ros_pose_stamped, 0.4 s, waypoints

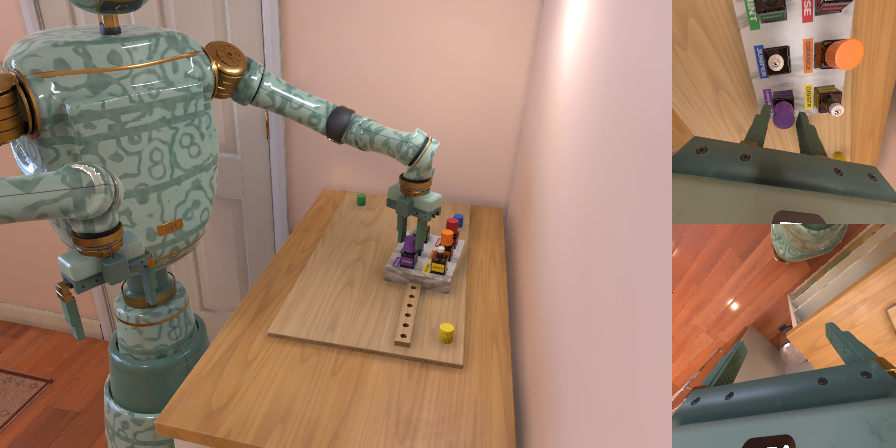R 345 -224 1028, 0 0 -100, 0 100 0, 110. L 497 380 970, 0 0 -100, 100 0 0, 36. Base. Camera 1047 -494 1526, -59 67 -45, 75 66 0
right_pose: {position: {x: 0.3450, y: -0.2239, z: 1.0279}, orientation: {x: 0.000, y: -1.000, z: 0.000, w: 0.000}}
right_gripper: {position: 0.1100}
left_pose: {position: {x: 0.4974, y: 0.3798, z: 0.9698}, orientation: {x: -0.707, y: -0.707, z: 0.000, w: 0.003}}
left_gripper: {position: 0.0362}
base: {forward: 0.0000, left: 0.0000, turn_left: 0.000}

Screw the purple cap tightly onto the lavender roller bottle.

left_pose: {position: {x: 0.4977, y: 0.3805, z: 0.9693}, orientation: {x: -0.293, y: -0.956, z: 0.000, w: 0.003}}
base: {forward: -0.0001, left: 0.0001, turn_left: 0.000}
